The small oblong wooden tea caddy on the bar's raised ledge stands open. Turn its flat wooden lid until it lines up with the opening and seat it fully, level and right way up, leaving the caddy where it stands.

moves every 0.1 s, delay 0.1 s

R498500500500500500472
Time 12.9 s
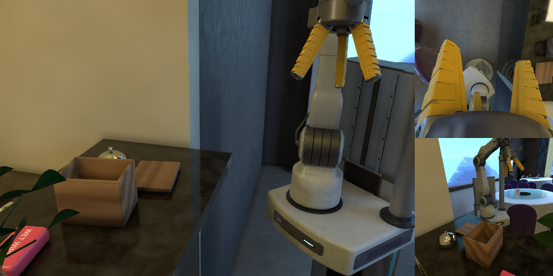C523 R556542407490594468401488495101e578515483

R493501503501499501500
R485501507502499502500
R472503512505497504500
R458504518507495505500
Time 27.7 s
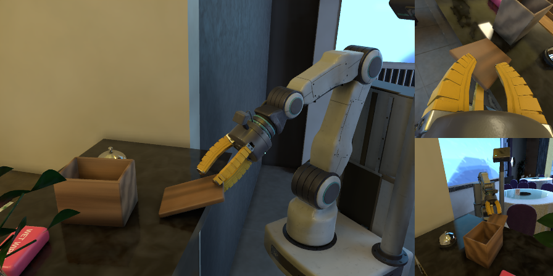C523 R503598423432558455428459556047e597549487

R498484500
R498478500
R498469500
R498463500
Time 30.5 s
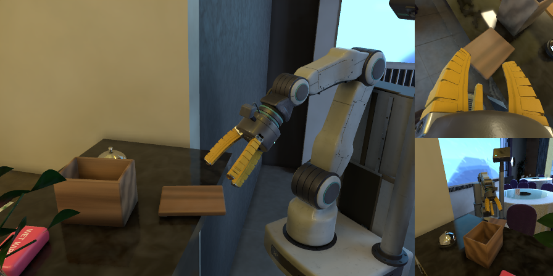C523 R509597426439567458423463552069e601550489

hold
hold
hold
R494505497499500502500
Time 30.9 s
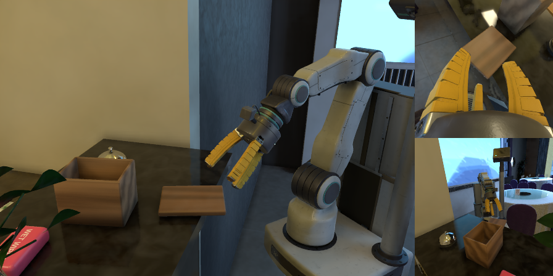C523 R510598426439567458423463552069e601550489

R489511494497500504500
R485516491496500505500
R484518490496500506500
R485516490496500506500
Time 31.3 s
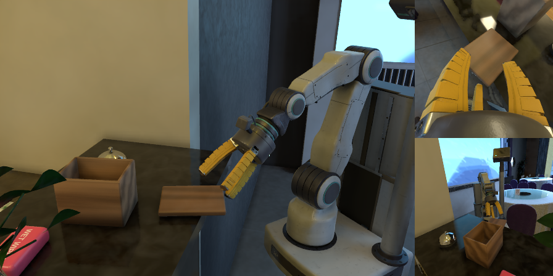C523 R505603423435561455426460554069e598549487

R488512493496500505500
R493507496498500503500
hold
hold
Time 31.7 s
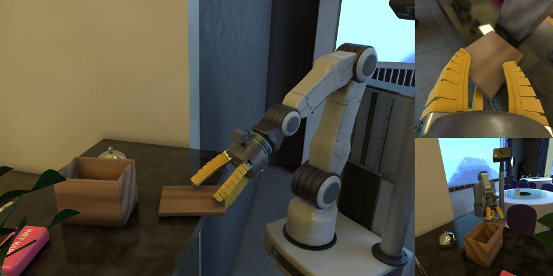C523 R501608421431555453428458556069e593547484

R499500501500500500460
R499500500500500500460
R499500500500500500460
hold
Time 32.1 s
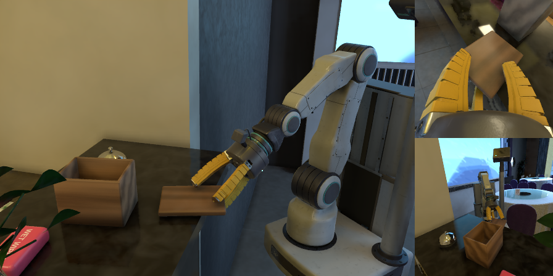C523 R501608421431555453428458555066e593547484

R499501500500500500460
R499501500500500500460
R499500500500500500460
R499501501500500499490
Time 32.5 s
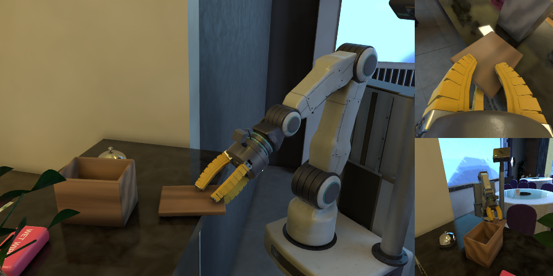C523 R501607421431555452428458556040e593547484

R499502501501500499490
R499503500501500498490
R499504500501500498490
R499504500501500498490
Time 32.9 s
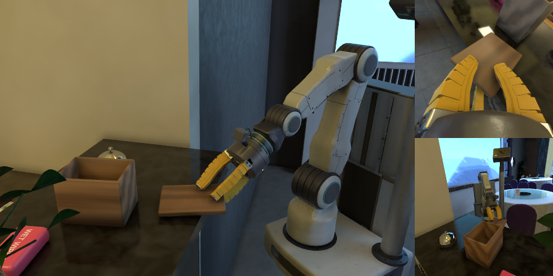C523 R501607421431554452429458556036e593547484

R499503500501500498490
hold
hold
hold
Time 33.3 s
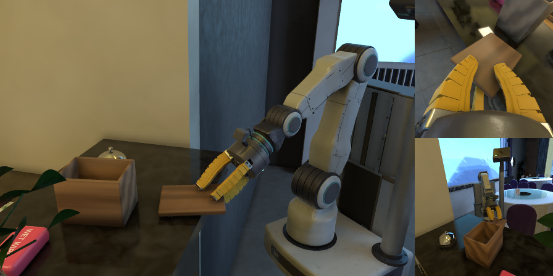C523 R501607421430553452429457556036e593547484

hold
R499501500
R499498500
R499495500
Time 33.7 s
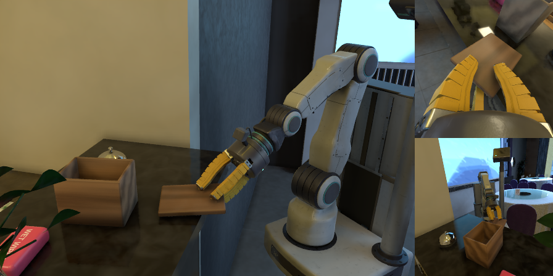C523 R501606421430553452429458556035e593547484

R499494500
R498493500501500498490
R498492500
R499491500
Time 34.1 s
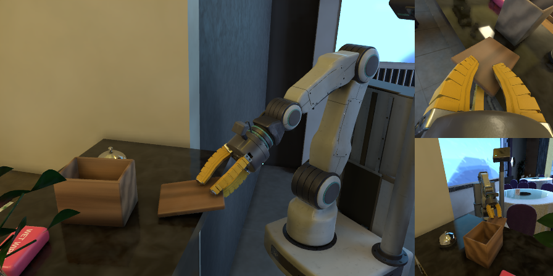C523 R501603421431555453428458556032e594548485

R499491500501500499490
R499491500501500499490
R498489500500500499490
R498485500500500500490
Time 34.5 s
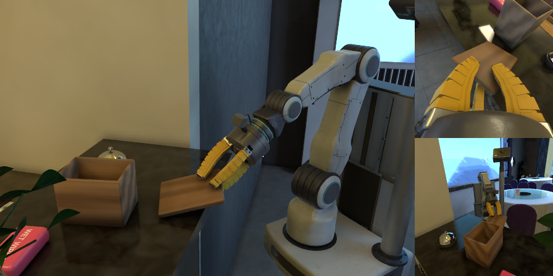C523 R501599421432556453428458555028e595548486

R499479500500500500490
R498469500500500500490
R498461500500500500490
R498464500500500500490
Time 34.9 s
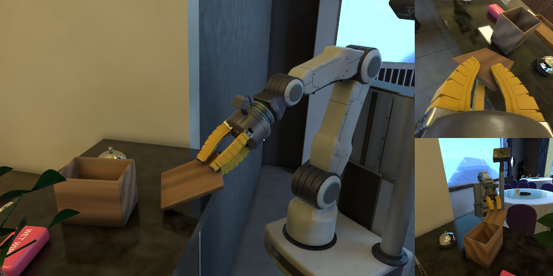C523 R501587420432556453428458555025e597549487

R498473500500500500490
R498485500500500500490
hold
hold
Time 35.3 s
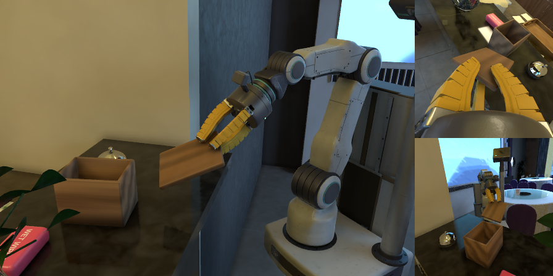C523 R501577420432556453428458555024e597548487

hold
R493494500498501503500
R486488500496502506500
R476483499493504509500
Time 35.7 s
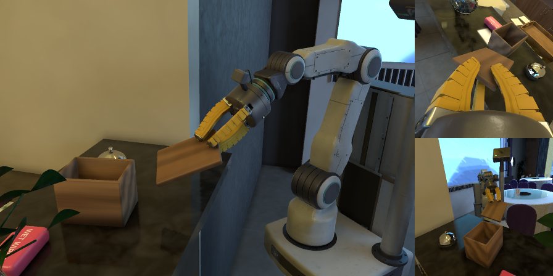C523 R499576420430553453430457557024e597548486

R465482497491505512500
R456489494490505514500
R452499492490505514500
R451508490491504513500
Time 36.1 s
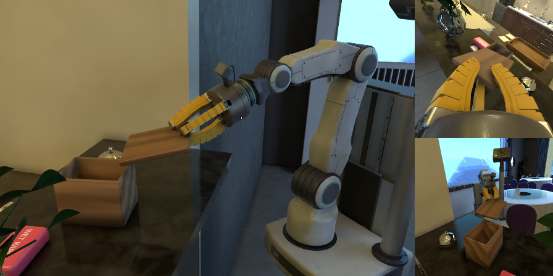C523 R484570418419533452442454567024e592546481

R453513489493503512500
R464513492495502509500
R476510495496502506500
R488505498
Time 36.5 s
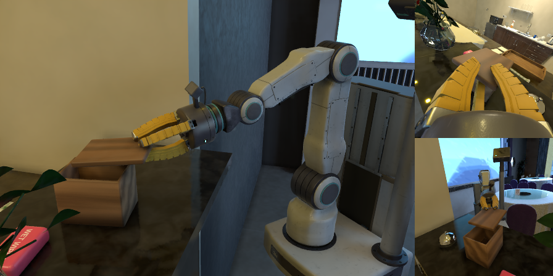C523 R466575413413516454452453574024e576544472

hold
R500500501
hold
hold
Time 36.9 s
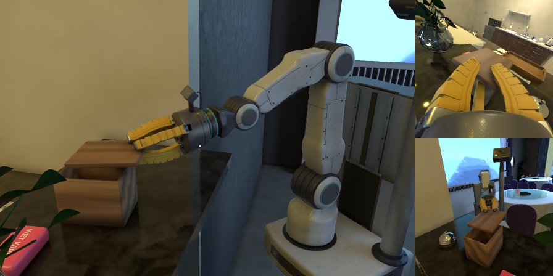C523 R465576413412514454453453575024e573544470

R499500500500500501500
R499503500
R498508501
R497511501500500501500
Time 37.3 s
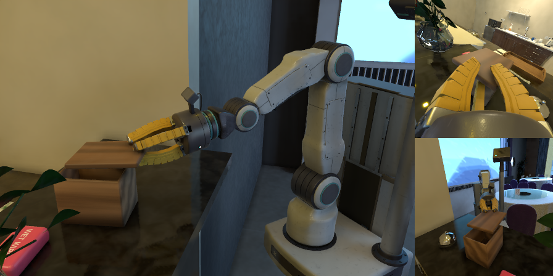C523 R465577413412514454453453575024e573544470

R497512500
R498510500
R499506501
R499504501500500500526
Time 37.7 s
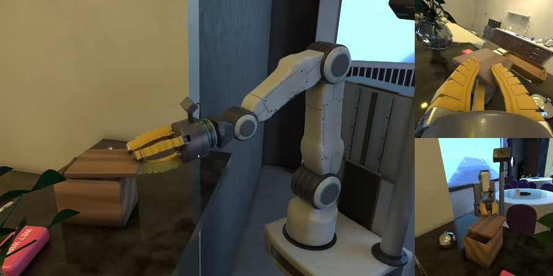C523 R464581413412513454454452575024e570544469

R499502501
hold
hold
hold
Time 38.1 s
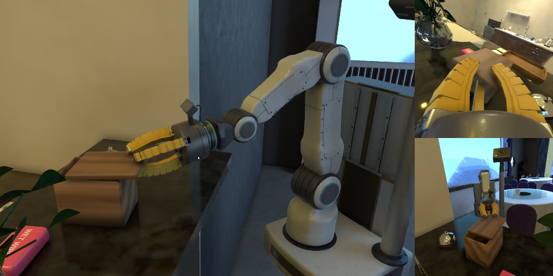C523 R464582413412513454454452575032e570544469

hold
hold
hold
R502500500501499498500
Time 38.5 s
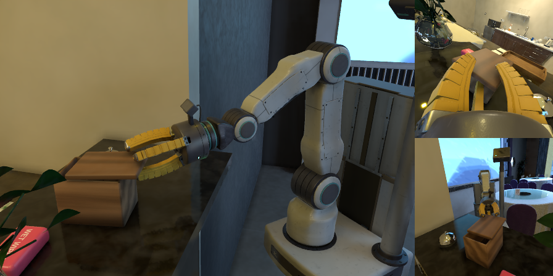C523 R464582413412513454454452575048e570544469

R508499498503499496500
R514497497506497492500
R517496495508497489500
R512495493509497486500
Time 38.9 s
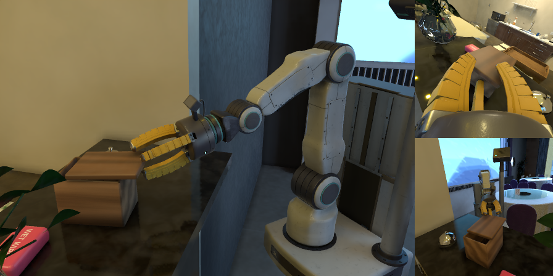C523 R468581412415523453448452570048e574544471

R503495490510497484500
R497495489509498485500
R495497491507499487500
R497498494505499491500
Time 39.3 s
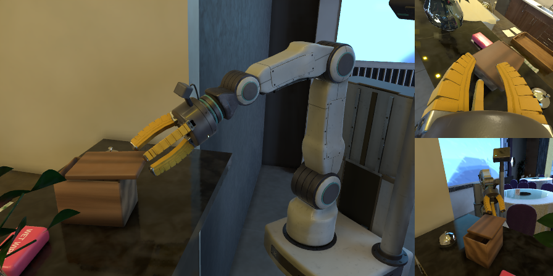C523 R470579408424547455435456562048e573544470

hold
hold
hold
R499500500
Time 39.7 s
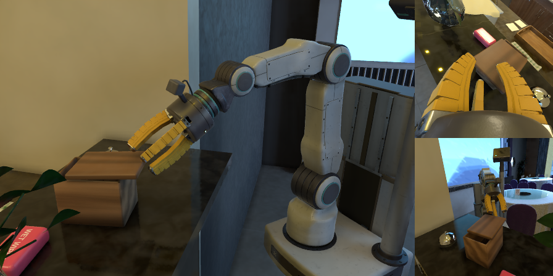C523 R470578407427553456432457560048e570544469

R497500500
R493500499
R490500499500501500500
R489501500
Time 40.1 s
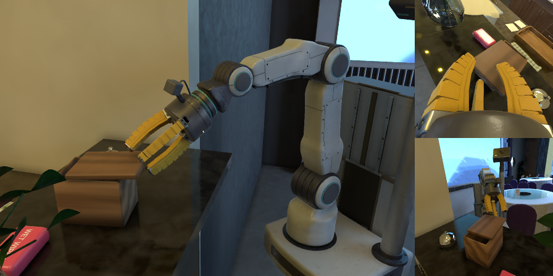C523 R468578407427553456433457560048e569544468

R489500501500501500500
R489500502500501500500
R490500502500501500500
R491500501500501500500
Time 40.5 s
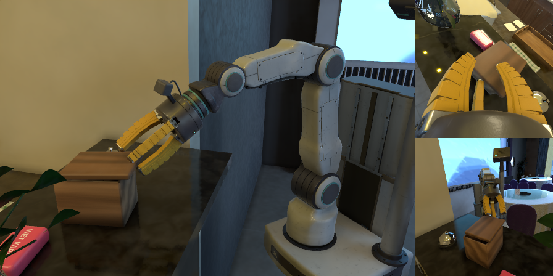C523 R464578407427553457434457561048e566544466

R492500501500501500500
R493500501
R494500501500501500500
R495500501
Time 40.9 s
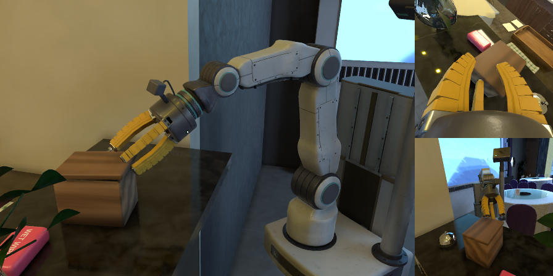C523 R461578407426553458434457562048e563545465

hold
R498500501
hold
hold
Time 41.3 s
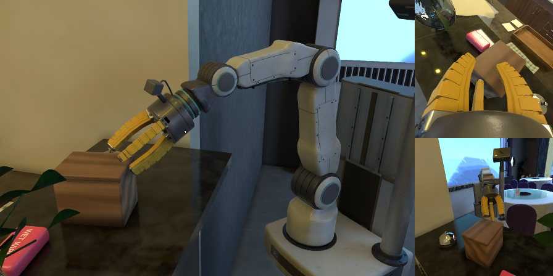C523 R460578407426553459435457562048e563545465

hold
hold
hold
R500501501
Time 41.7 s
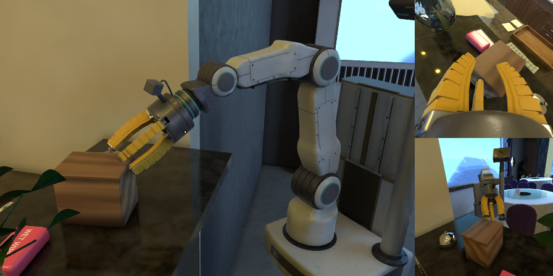C523 R460578407426553459435457562048e563545465

hold
hold
hold
R500493500
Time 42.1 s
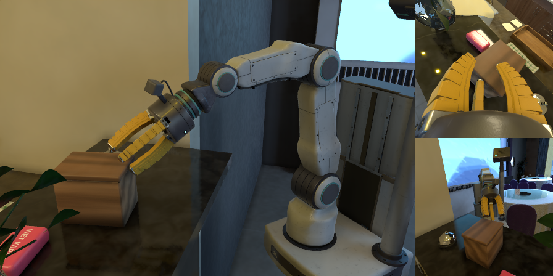C523 R460578407426553459435457562048e563545465

R500486500
R498482501
R494483502500501500500
R481490504499503500500
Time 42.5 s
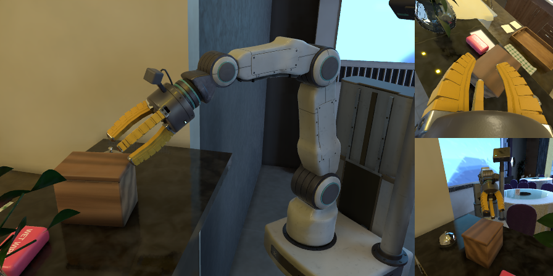C523 R460572407426553459435457562048e563545465

R469497505499504500500
R463501506500504500500
R465501506500504500500
R476504505500503500500
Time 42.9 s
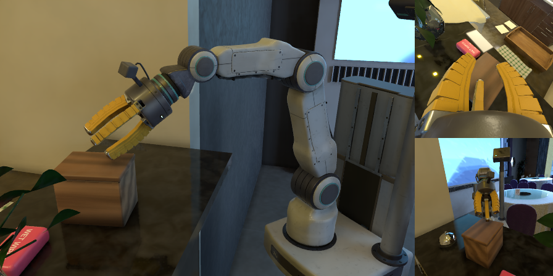C523 R447571409424553463438458566048e554547461

R487507504
R495507503499501501500
R498506502
R500503501500500500500
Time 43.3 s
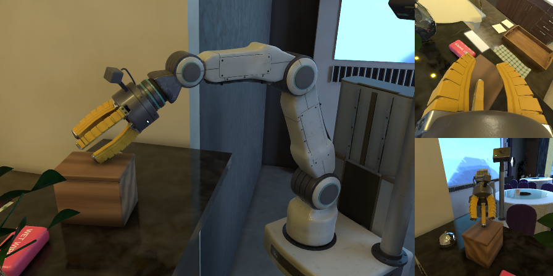C523 R442573410423553464440458568047e548549459

hold
hold
R500498501
R501492502
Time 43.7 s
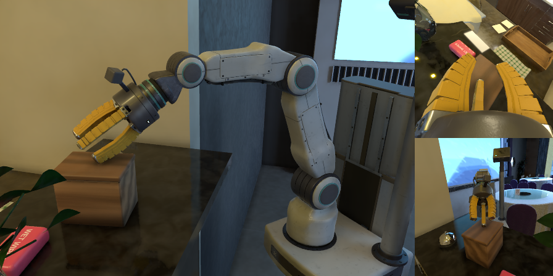C523 R442573410423553465440458568047e549549459

R506483504
R514476507500500499540
R524472511501500498540
R531471515501500498540
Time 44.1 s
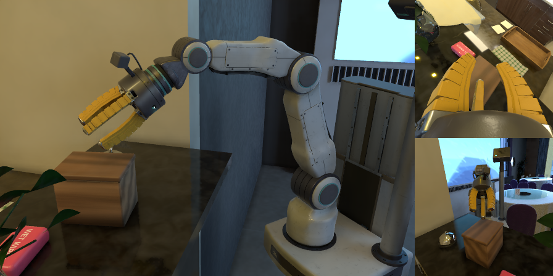C523 R446565412423554465440458568048e551548460

R535472517501500498540
R534474516501500498540
R526480513501500498537
R517487508
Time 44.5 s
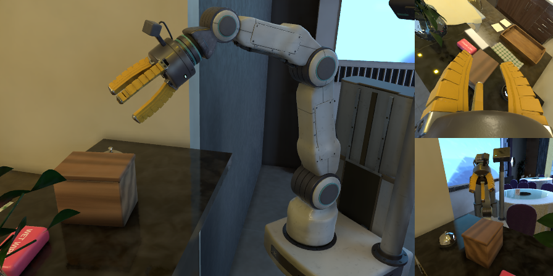C523 R461553419425556465438459567065e562545465

R507494504
R501498501500500499500
hold
hold
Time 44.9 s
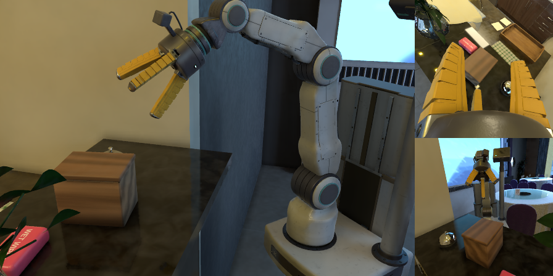C523 R465551421425557466438459567091e564545467

hold
hold
hold
hold
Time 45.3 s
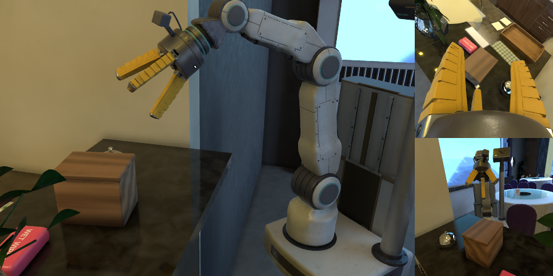C523 R465551420426557466438459567091e564545466

hold
hold
hold
hold
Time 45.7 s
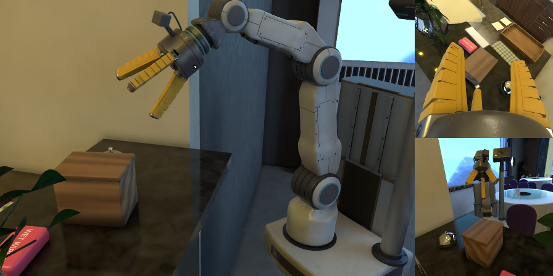C523 R465551420426557466438459567091e564545466

hold
hold
hold
hold
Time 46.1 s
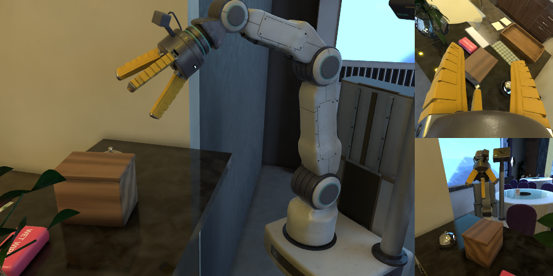C523 R465551420426557466438459567091e564545466

hold
hold
hold
hold
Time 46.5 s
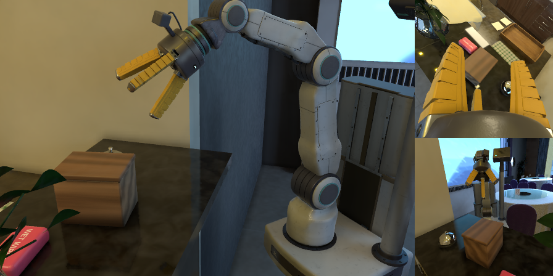C523 R465551420425557466438459567091e564545466

done
